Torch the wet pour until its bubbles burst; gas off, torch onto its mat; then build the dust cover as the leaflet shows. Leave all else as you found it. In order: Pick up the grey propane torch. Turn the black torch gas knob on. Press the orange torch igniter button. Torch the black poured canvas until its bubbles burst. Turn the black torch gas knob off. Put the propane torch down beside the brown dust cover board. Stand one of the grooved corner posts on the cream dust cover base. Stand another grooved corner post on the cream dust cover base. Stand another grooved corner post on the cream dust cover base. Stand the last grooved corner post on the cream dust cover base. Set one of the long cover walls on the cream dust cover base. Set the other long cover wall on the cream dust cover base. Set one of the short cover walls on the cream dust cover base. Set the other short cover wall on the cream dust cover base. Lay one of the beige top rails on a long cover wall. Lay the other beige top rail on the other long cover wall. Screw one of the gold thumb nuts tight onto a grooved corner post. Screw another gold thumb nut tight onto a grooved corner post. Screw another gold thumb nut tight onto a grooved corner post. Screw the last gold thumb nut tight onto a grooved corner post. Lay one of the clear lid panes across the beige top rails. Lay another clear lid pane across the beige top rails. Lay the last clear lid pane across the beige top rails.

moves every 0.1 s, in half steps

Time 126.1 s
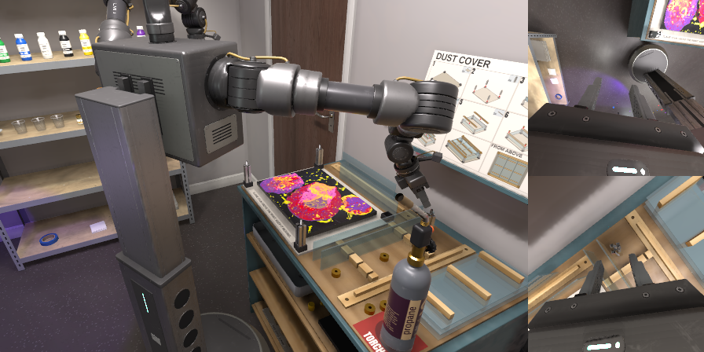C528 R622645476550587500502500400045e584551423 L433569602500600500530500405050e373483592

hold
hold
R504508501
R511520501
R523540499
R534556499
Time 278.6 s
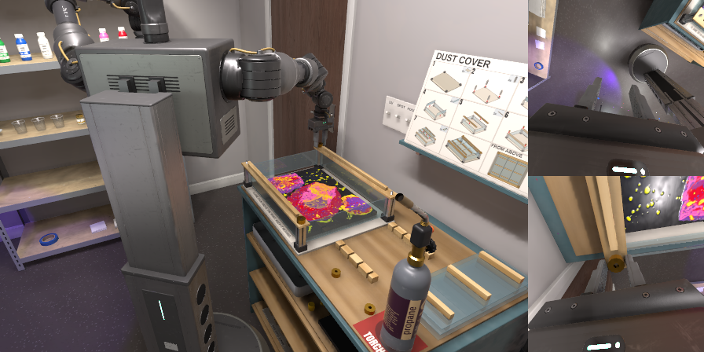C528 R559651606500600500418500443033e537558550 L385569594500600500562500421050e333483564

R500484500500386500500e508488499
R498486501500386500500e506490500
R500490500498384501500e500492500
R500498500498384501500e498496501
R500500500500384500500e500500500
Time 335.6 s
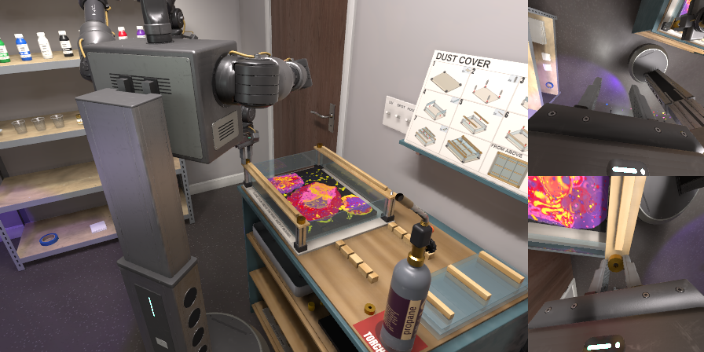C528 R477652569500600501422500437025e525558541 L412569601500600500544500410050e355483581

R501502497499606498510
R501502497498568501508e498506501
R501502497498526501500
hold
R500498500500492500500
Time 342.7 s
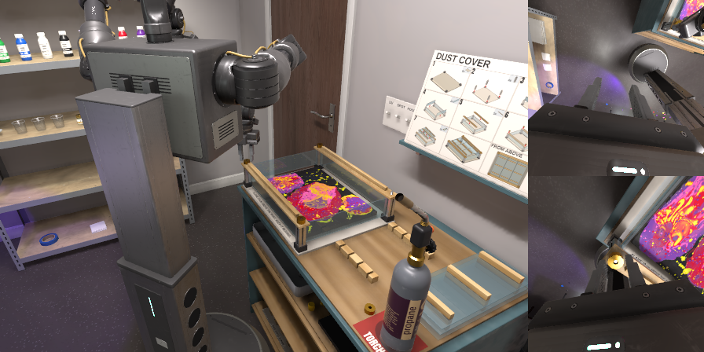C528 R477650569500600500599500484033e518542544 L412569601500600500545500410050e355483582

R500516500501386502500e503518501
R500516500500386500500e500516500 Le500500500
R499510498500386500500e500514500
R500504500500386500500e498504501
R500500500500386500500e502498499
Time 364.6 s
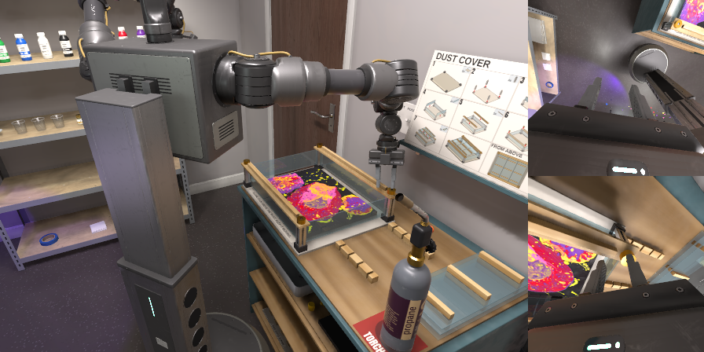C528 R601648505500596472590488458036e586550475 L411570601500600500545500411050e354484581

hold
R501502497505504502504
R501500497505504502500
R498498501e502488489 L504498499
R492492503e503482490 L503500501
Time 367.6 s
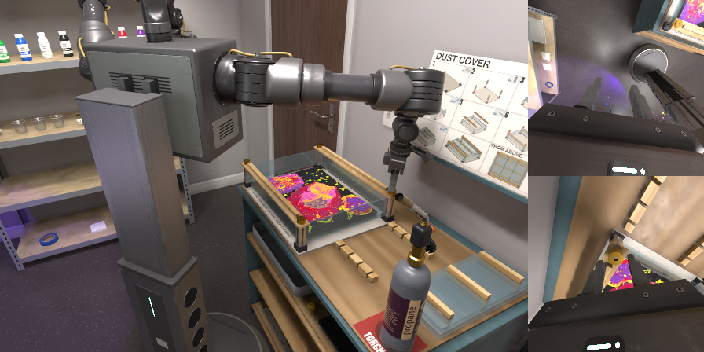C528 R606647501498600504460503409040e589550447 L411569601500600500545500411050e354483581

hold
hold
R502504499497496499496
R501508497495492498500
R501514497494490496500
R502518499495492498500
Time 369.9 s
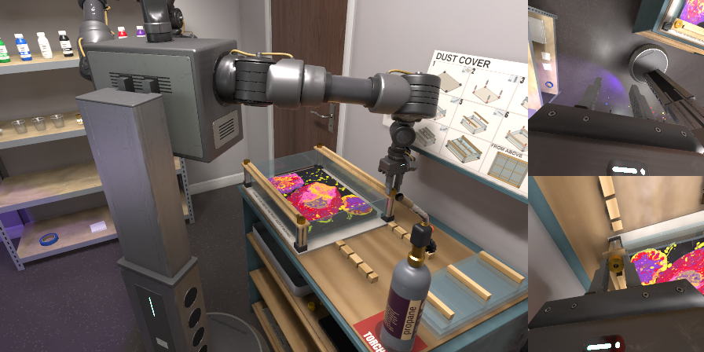C528 R606651501500600500404500473025e589554450 L411569601500600500545500411050e354483581

R500500500500614500500
R500500500500608500510
R500500500502570499508
hold
R500500500500504500500
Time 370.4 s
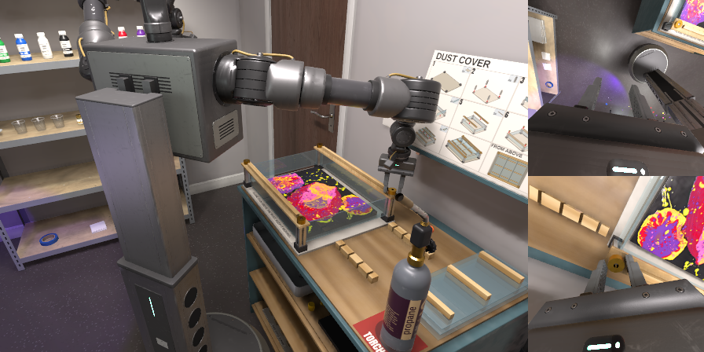C528 R606651501500600500410500543033e589556449 L411569601500600500545500411050e354483581

R499500498500492500500
R500500500500454500500e503490503
R500500500500412500500
R500498500500390500500
R499498498500384500500
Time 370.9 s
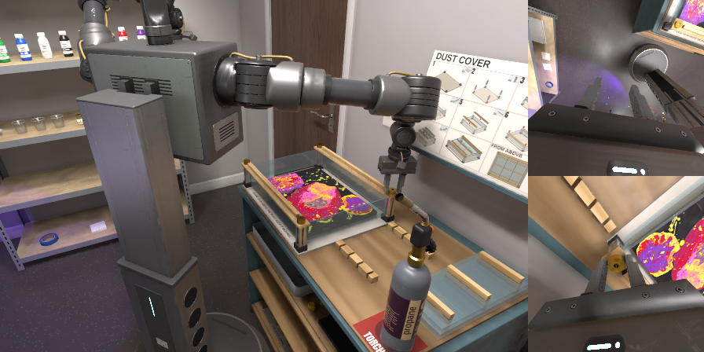C528 R606652501500600500400500492033e589554450 L411569601500600500545500411050e354484581

R500500500500384500500
R500500500499384498500e500488506
R500500500499384498500
R498500501500394500483
R498502501500432500500
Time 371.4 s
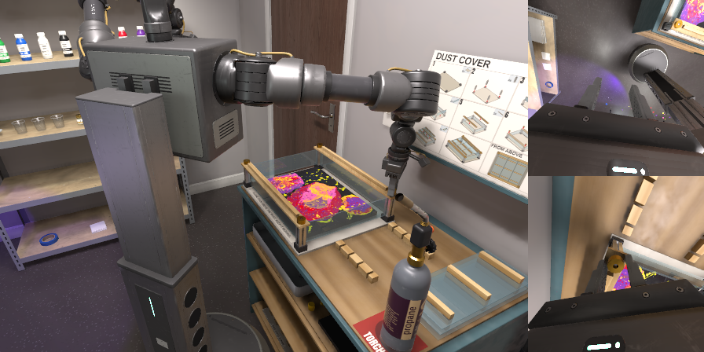C528 R606652501500600500456500410033e589552451 L411569601500600500545500411050e354483581

hold
R502500499500496500500
R502500499500508500500
R500500500500546500500
R500500500500588500500
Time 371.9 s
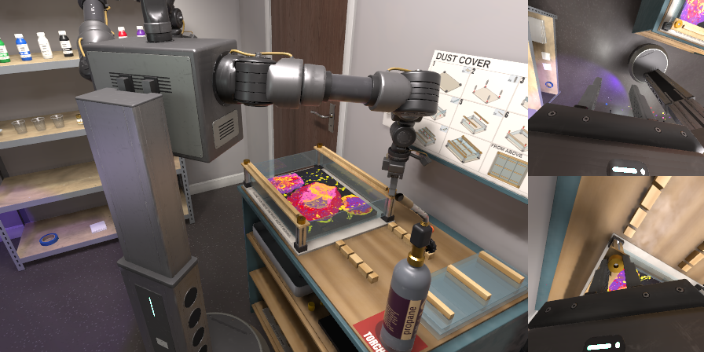C528 R606652501500600500455500411025e589552451 L411569601500600500545500411050e354483581

R500500500500610500500
R499500498500616500500e501504496
R499500498500616500500
R500500500500616500500
R500500500500614500500
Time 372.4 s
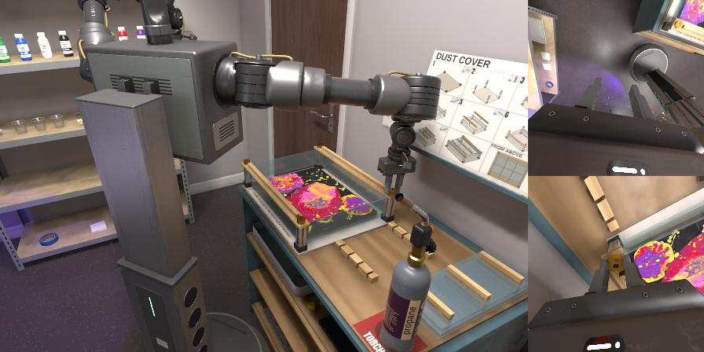C528 R606652501500600500400500493025e589554450 L411569601500600500545500411050e354484581

R502500499500608500510
R502500499500568500508
R500500500500526500500
hold
R500500500500492500500
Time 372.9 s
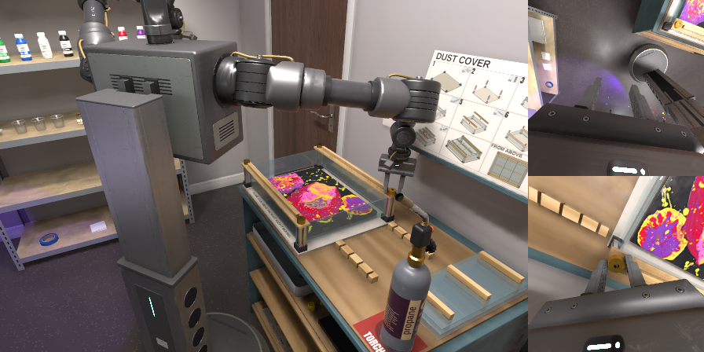C528 R606652501500600500410500543033e589556449 L411569601500600500545500411050e354484581

R500500500499452498500e501490504
R500498500499412498500
R500498500500390500500
R500500500500384500500
R499500498500386500500
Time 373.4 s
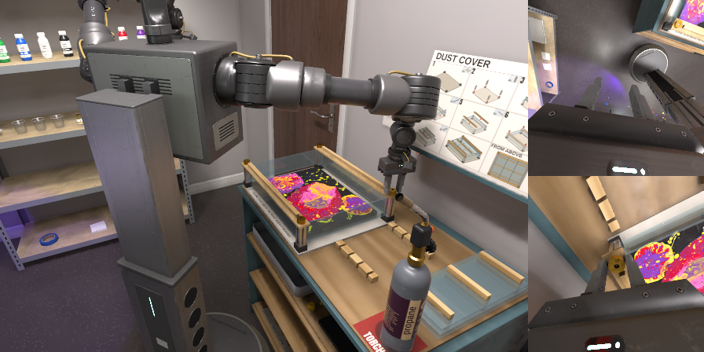C528 R606652501500600500404500471033e589554450 L411569601500600500545500411050e354484581

R498500501500386500500
R500500500500384500500e502488506
R500500500500392500483
R500498500500432500500
R498498501500474500500
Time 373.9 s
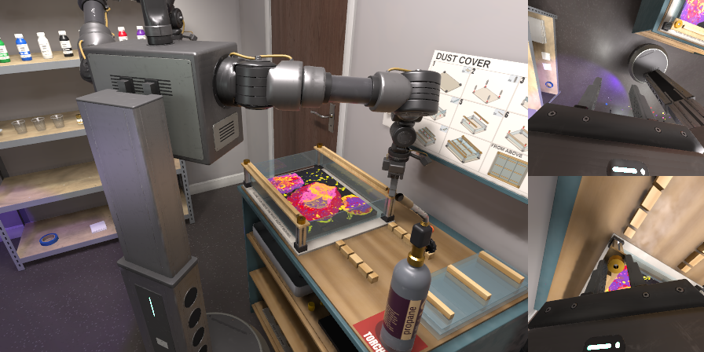C528 R606652501500600500465500406030e589552451 L411569601500600500545500411050e354484581

hold
hold
hold
R499500498500508500500
R500500500500546500500
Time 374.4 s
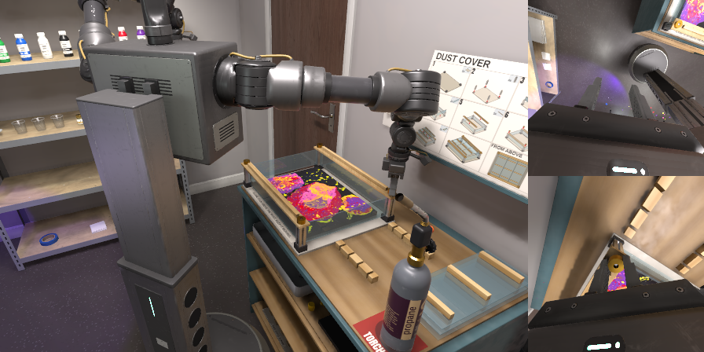C528 R606652501500600500461500408025e589552451 L411569601500600500545500411050e354484581

R500500500500588500500
R500500500500610500500
R500500500500614500500e499506498
R500500500500616500500
R500500500500616500500
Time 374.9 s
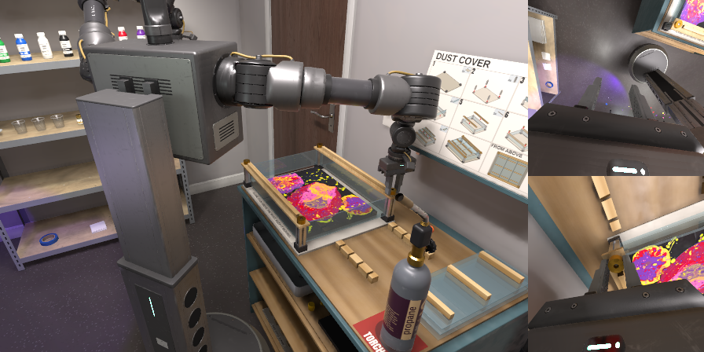C528 R606652501500600500402500482025e589554450 L411569601500600500545500411050e354484581

R500500500500616500500
R500500500500608500510e500500500
R500500500500568500508
hold
R500500500500504500500
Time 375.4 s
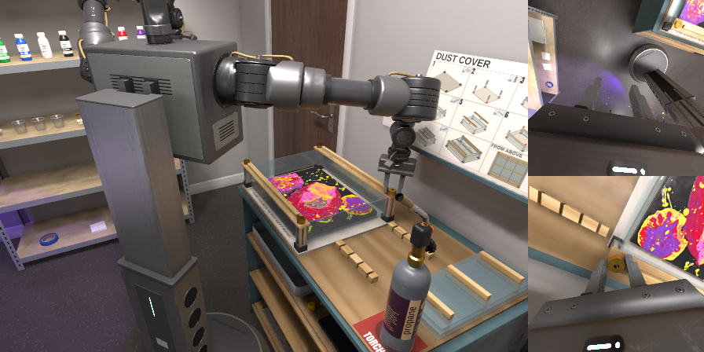C528 R606652501500600500410500543033e589555450 L411569601500600500545500411050e354484581

R500500500500492500500
R500500500500454500500
R500500500500412500500
R500498500500390500500
R500500500500386500500
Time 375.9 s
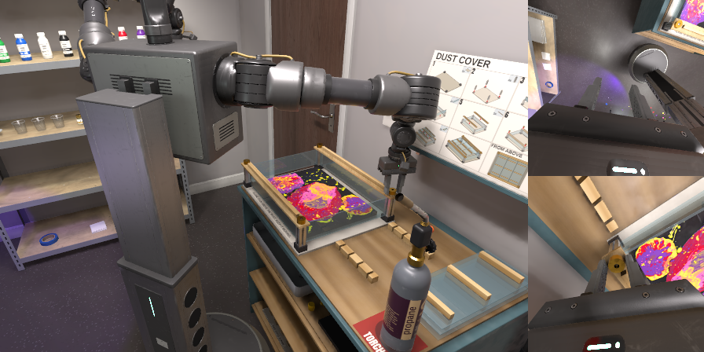C528 R606652501500600500402500481033e589554450 L411569601500600500545500411050e354484581

R498500501500386500500
R500500500500384500500
R500500500500384500500e499486504
R500500500500392500483
R500500500502432499500
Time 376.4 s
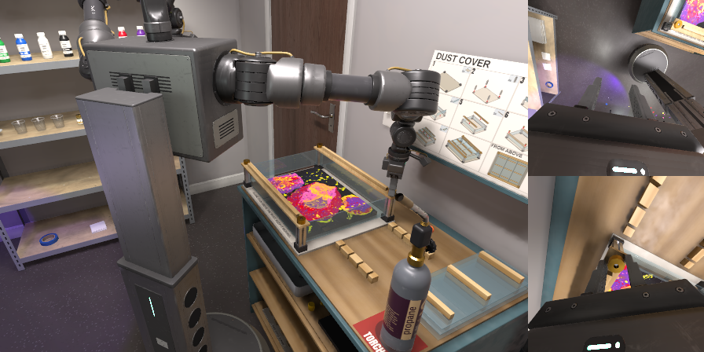C528 R606652501500600500463500407027e589552451 L411569601500600500545500411050e354483581

R499500498500476500500
R499498498500496500500
R500498500500508500500
R500498500500546500500
R500498500500588500500
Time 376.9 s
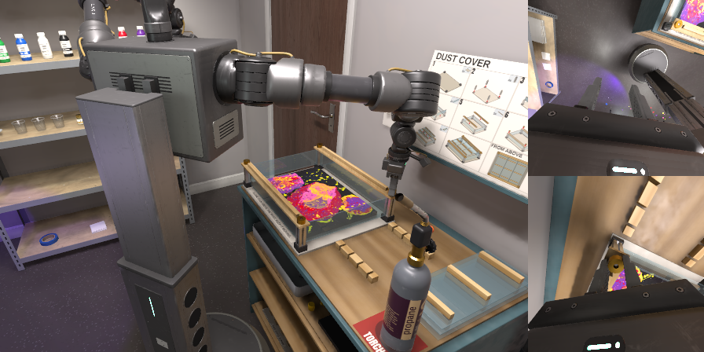C528 R606652501500600500447500415025e589552451 L412569601500600500545500411050e354483581

R500498500499610498500
R500498500500614500500
R500498500500614500500e501502497
R500500500500614500500
R500498500500616500500
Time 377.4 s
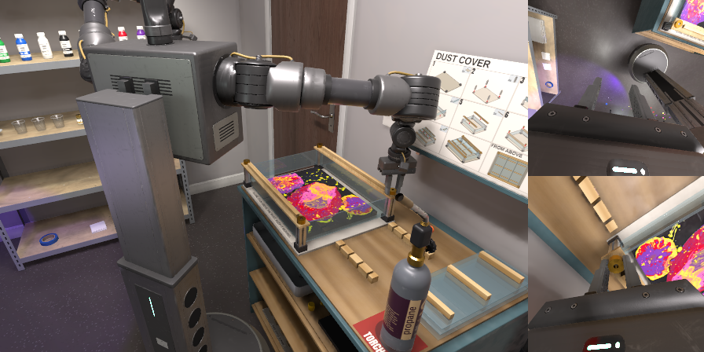C528 R606652501500600500400500503025e589554450 L411569601500600500545500411050e354484581

R500498500500608500510
R500500500500570500508
hold
hold
hold
hold
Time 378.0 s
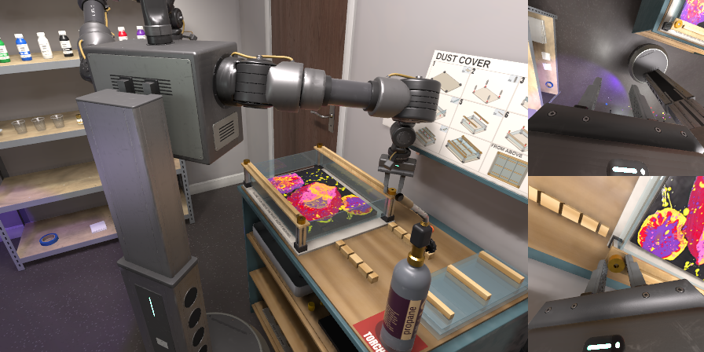C528 R606652501500600500410500543033e589555450 L411569601500600500545500411050e354484581

hold
hold
R500498500500454500500
R500498500499408498500
R500500500499386498500e502486506
R499500498500384500500
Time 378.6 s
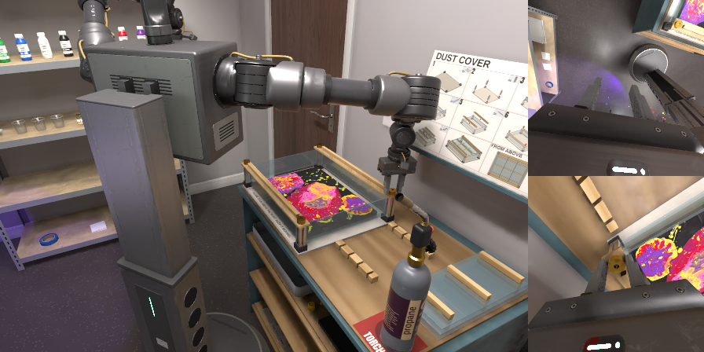C528 R606652501500600500402500481033e589554450 L411569601500600500545500411050e354484581

R500498500500384500500
R500500500500386500500
R500500500500386500500
R500500500500394500483
R498500501500432500500
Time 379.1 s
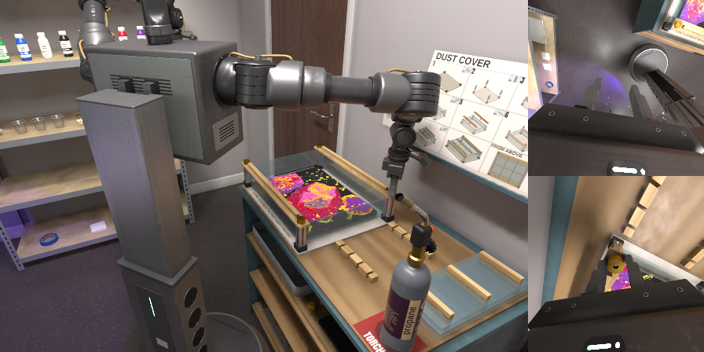C528 R606652501500600500462500408031e589552451 L411569601500600500545500411050e354484581

hold
R500500500500496500500
R500500500500508500500
R500500500500546500500e500500500
R500500500500588500500
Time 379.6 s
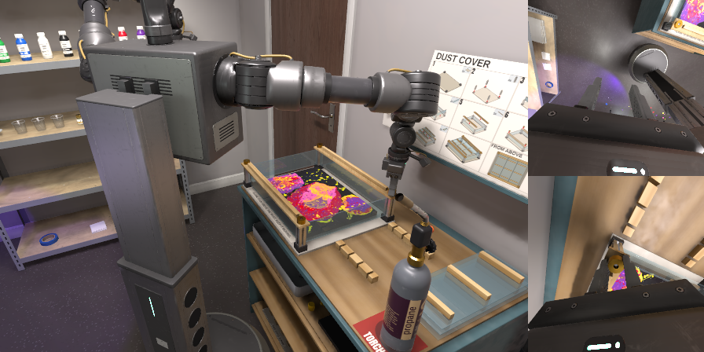C528 R606652501500600500447500415025e589552451 L411569601500600500545500411050e354484581

R500500500500610500500
R500500500500616500500
R500500500500616500500e499504498
R500500500500614500500
R500500500500614500500
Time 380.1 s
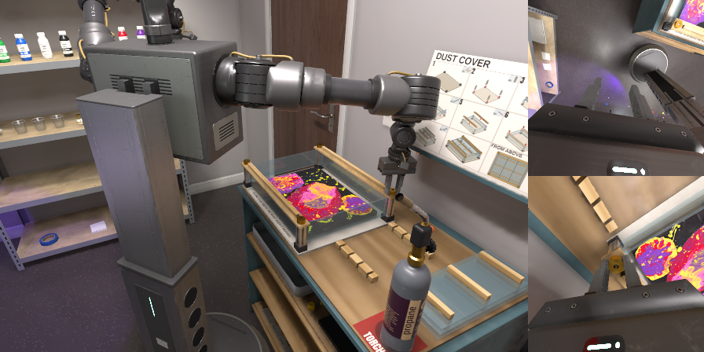C528 R606652501500600500400500503025e589554450 L411569601500600500545500411050e354484581

R500500500499608498510
R500500500499568498508
hold
hold
R500498500500492500500
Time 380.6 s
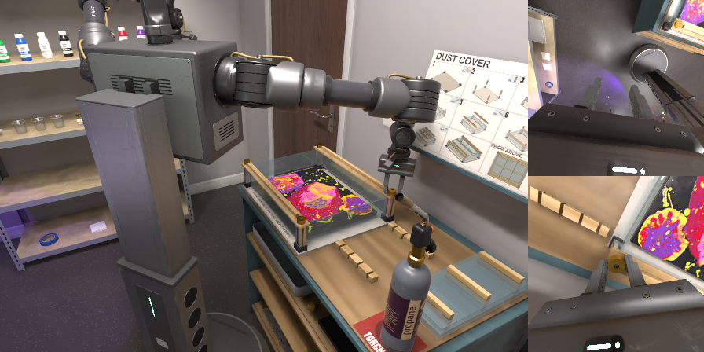C528 R606652501500600500409500542033e589556450 L411569601500600500545500411050e354484581

R500498500500454500500
R500500500500412500500e501488502
R500500500500390500500
R500500500500384500500
R498500501500384500500
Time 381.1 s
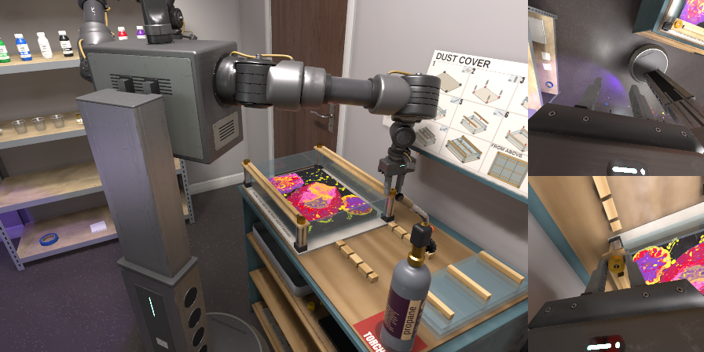C528 R606652501500600500408500461033e589554450 L411569601500600500545500411050e354484581

R498500501500384500500
R499500498500384500500
R499500498500394500483e501488504
R500500500500432500500
R501498502500474500500
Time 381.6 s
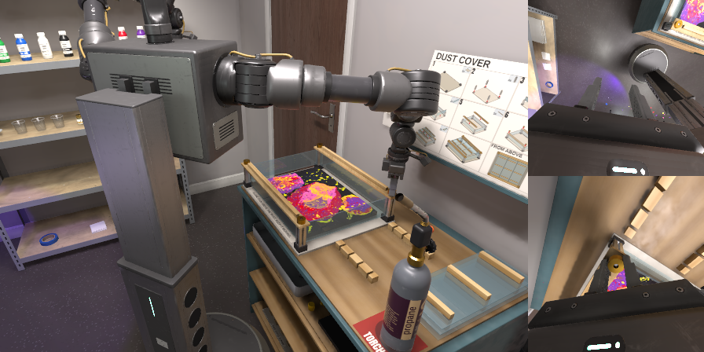C528 R606652501500600500466500406025e589552451 L411569601500600500545500411050e354484581

hold
R500498500500508500500
R499498498500548500500
R499500498500590500500
R500500500500610500500
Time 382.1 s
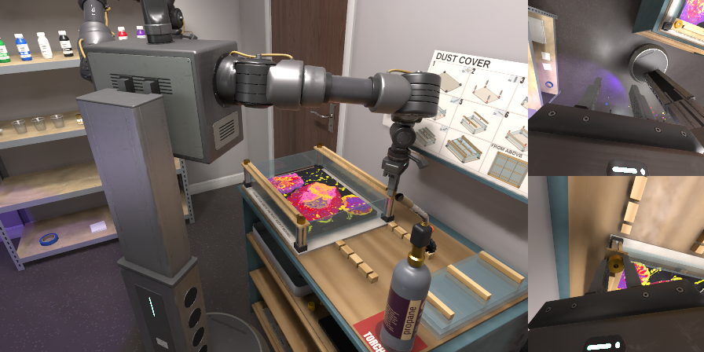C528 R606652501500600500431500428025e589553451 L412569601500600500545500411050e354484581

R500500500500614500500
R500500500500616500500e499504498
R500500500500616500500
R500500500500614500500
R500500500500606500510
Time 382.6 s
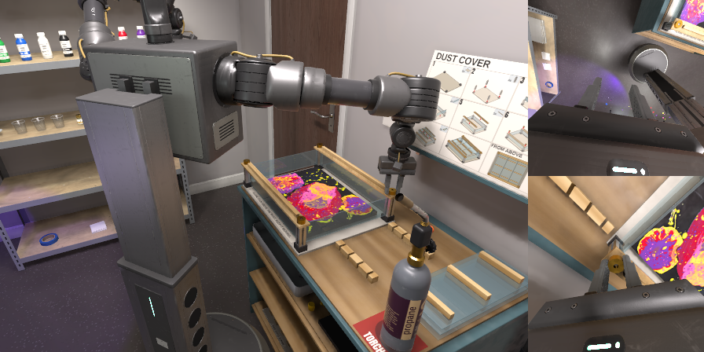C528 R606652501500600500403500523025e589555450 L411569601500600500545500411050e354484581

R500500500500570500508
hold
hold
R500498500500492500500
R500498500500454500500
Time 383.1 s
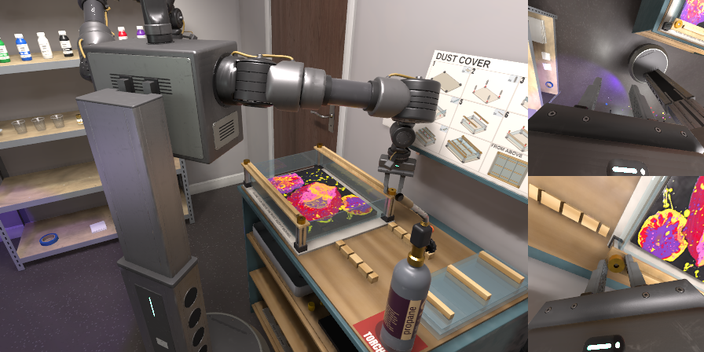C528 R606652501500600500407500538033e589556450 L411569601500600500545500411050e354484581

R499500498500410500500
R500500500500390500500e501486504
R500500500500386500500
R500498500500386500500
R497500499500386500500
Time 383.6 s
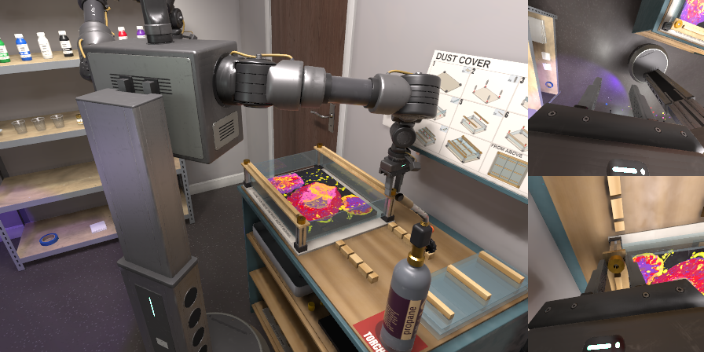C528 R606652501500600500418500443033e589553451 L411569601500600500545500411050e354484581

R500500500500384500500
R500500500500392500483
R500500500500430500500
hold
hold
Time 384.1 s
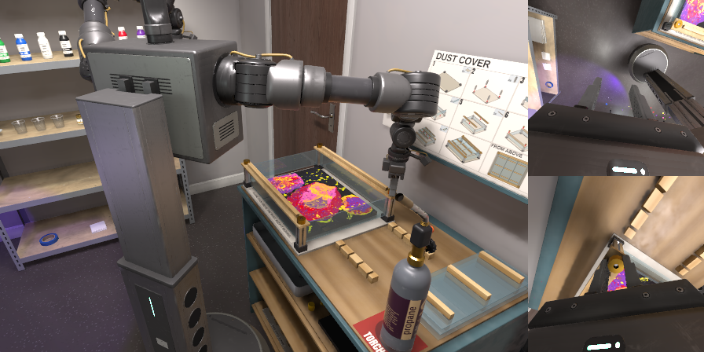C528 R606652501500600500467500406025e589553451 L411569601500600500545500411050e354484581

R500500500500508500500
R500500500500546500500e500498500
R500500500500588500500
R500500500500610500500
R500500500500614500500
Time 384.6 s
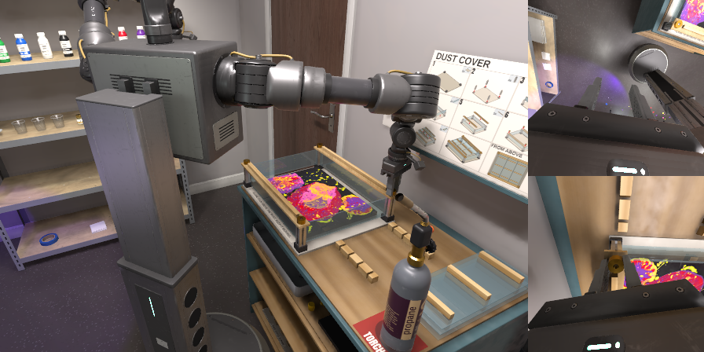C528 R606652501500600500417500444025e589553451 L411569601500600500545500411050e354484581

R500500500500616500500e499504496
R500500500500616500500
R500500500499616498500
R500500500499606498510
R502500499500568500508
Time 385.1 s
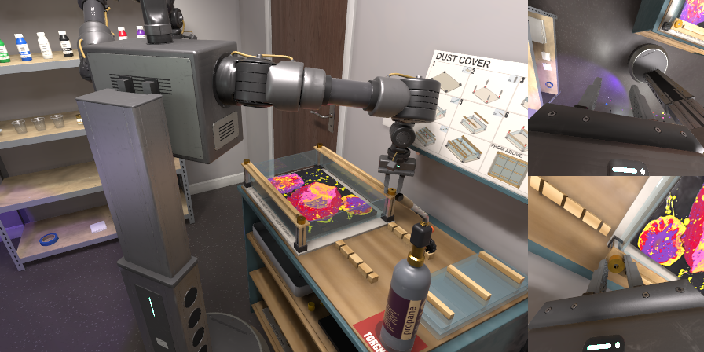C528 R606652501500600500408500538034e589555450 L411569601500600500545500411050e354484581

hold
R500500500500504500500
R498500501500492500500
R498500501500452500500
R500498500500410500500e501488502
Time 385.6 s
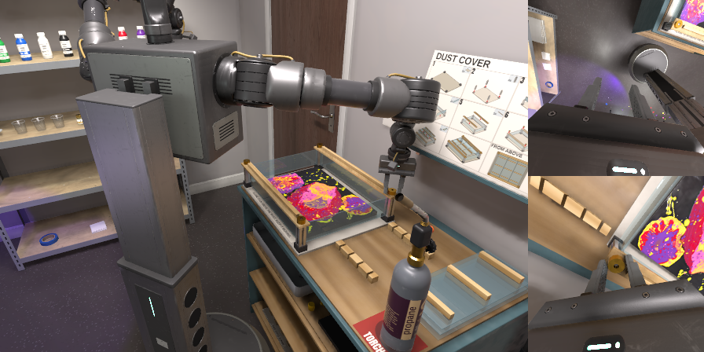C528 R606652501500600500402500521033e589556450 L411569601500600500545500411050e354484581

R500498500500390500500
R500500500500388500500
R500500500500386500500
R500500500502384499500
R498500501502386499500e501488502
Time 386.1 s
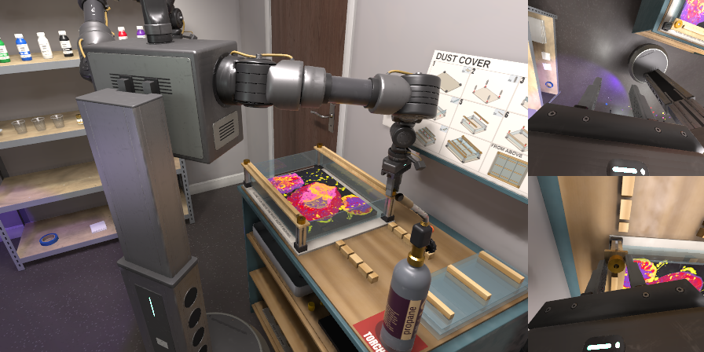C528 R606652501500600500432500427033e589553450 L411569601500600500545500411050e354484581

R499500498499394498483
R500498500499432498500
R500500500500474500500
R500500500
hold
hold
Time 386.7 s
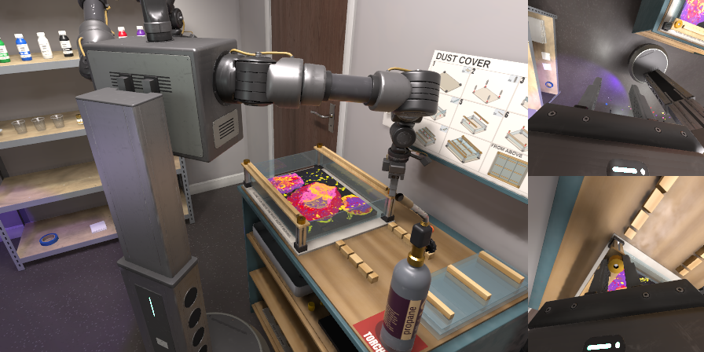C528 R606652501500600500467500406025e589552451 L411569601500600500545500411050e354483582

R500500500500546500500
R500500500500594500500
R500500500500614500500
R500500500500614500500
R500500500500616500500
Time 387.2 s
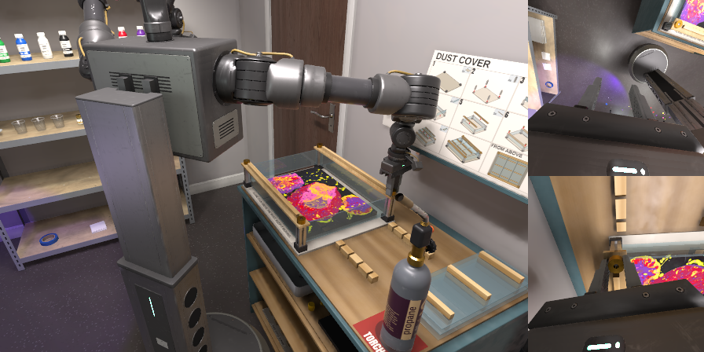C528 R606652501500600500412500453025e589554450 L411569601500600500545500411050e354483582

R500500500500616500500e499504496
R500500500502614499500
R500500500502606499510
R500500500500568500508
R500500500500528500500
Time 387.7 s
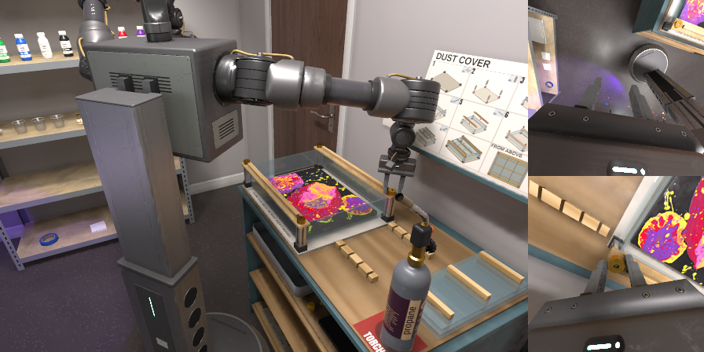C528 R606652501500600500409500541033e588556450 L411569601500600500545500411050e354483581

hold
R500500500500492500500
R500500500500452500500
R500500500500410500500
R500498500500388500500e501486504
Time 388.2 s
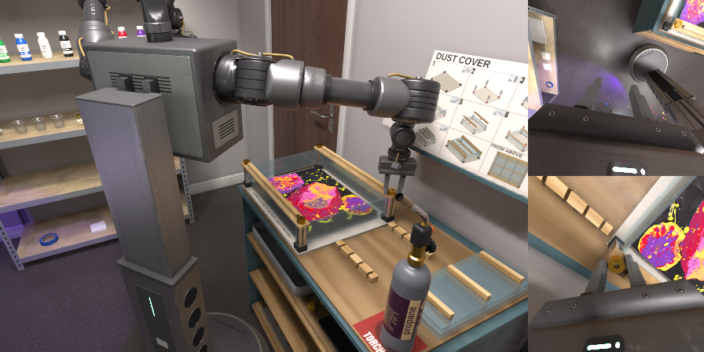C528 R606652501500600500401500512033e589556450 L411569601500600500545500411050e354483581

R500498500500386500500
R500500500500386500500
R498500501500384500500
R500500500500384500500
R500500500500392500483
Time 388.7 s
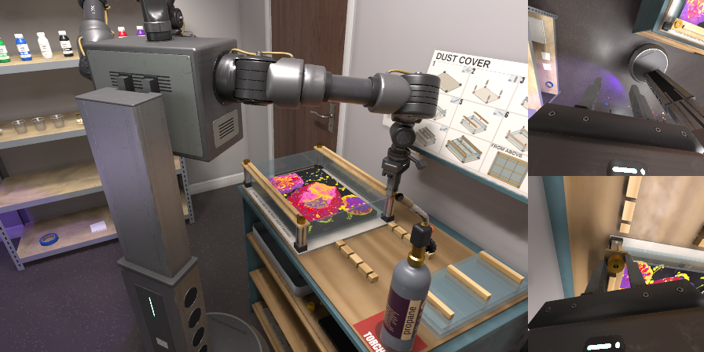C528 R606652501500600500440500420033e589553451 L411569601500600500545500411050e354483582

R500500500502432499500
hold
R499500498500496500500
R500500500500508500500
R500500500500546500500e501494502
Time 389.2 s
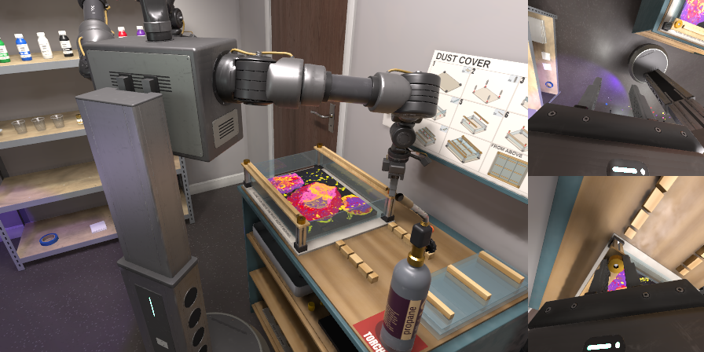C528 R606652501500600500465500406025e589553451 L411569601500600500545500411050e354483582

R500500500500588500500
R500500500500612500500
R500500500500614500500
R500500500500614500500
R500500500500616500500
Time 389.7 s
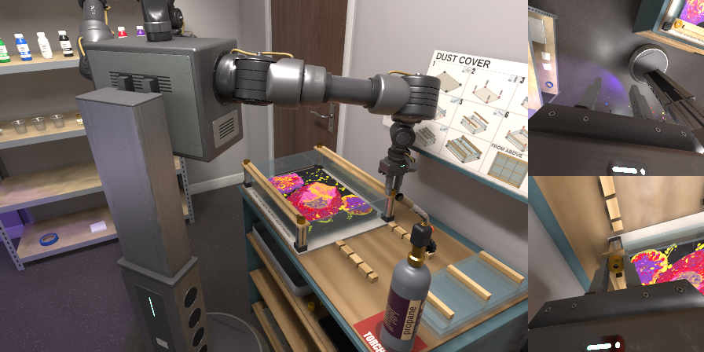C528 R606652501500600500404500472025e589554450 L411569601500600500545500411050e354483582

R500500500500616500500
R500500500500608500510
R500500500500568500508e500498500
R500500500500526500500
hold
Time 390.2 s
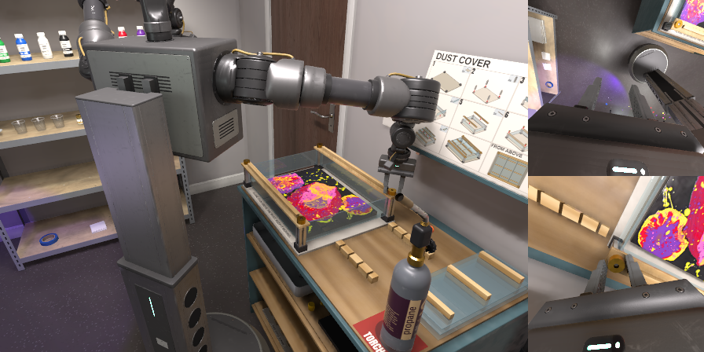C528 R606652501500600500410500543033e589555450 L411569601500600500545500411050e354483582

R499500498500492500500
R499500498500452500500
R500500500500410500500
R500498500500390500500
R501498502500386500500
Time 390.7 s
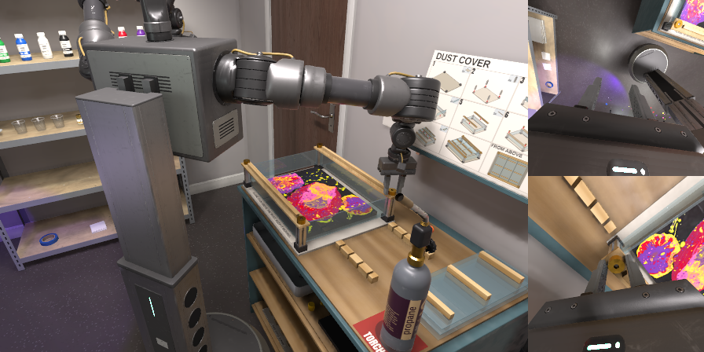C528 R606652501500600500400500491033e589555450 L411569601500600500545500411050e354483582

R500500500500386500500
R500500500500386500500e501488504
R500500500500386500500
R498500501500392500483
R500500500502432499500
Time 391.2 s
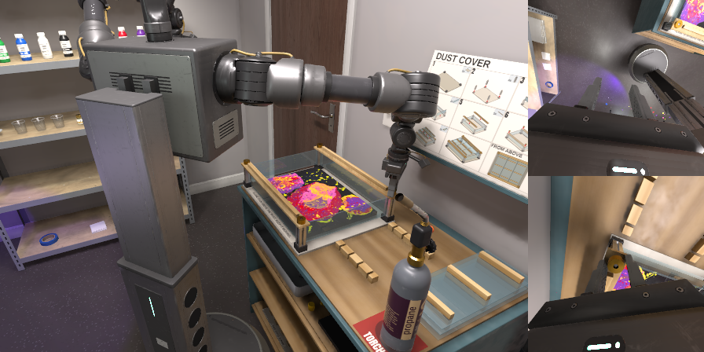C528 R606652501500600500456500410027e589553451 L411569601500600500545500411050e354483582

R500500500502474499500
hold
R500500500499508498500
R500500500499546498500
R500500500500588500500
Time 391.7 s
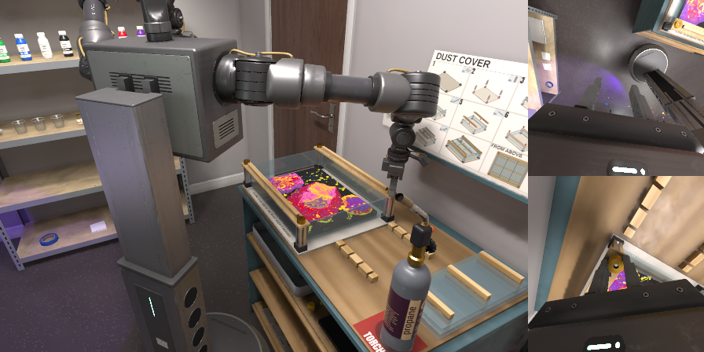C528 R606652501500600500455500411025e589553451 L411569601500600500545500411050e354483581

R500500500500610500500
R500500500500614500500e499502498
R502500499500616500500
R502500499500616500500
R500500500499616498500
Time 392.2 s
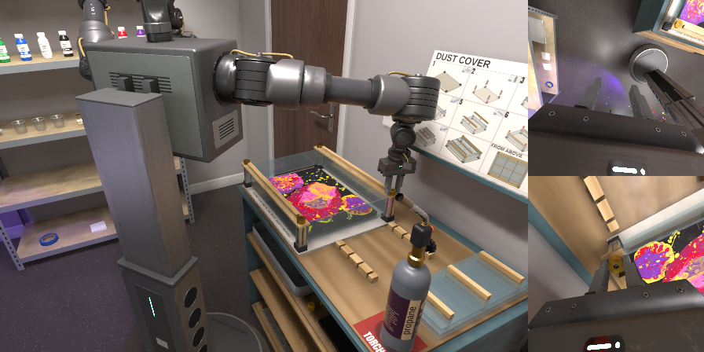C528 R606652501499600500400499493025e589555450 L411569601500600500545500411050e354483581

R500500500499608498510
R502500499500568500508
hold
R502500499499504498500
hold
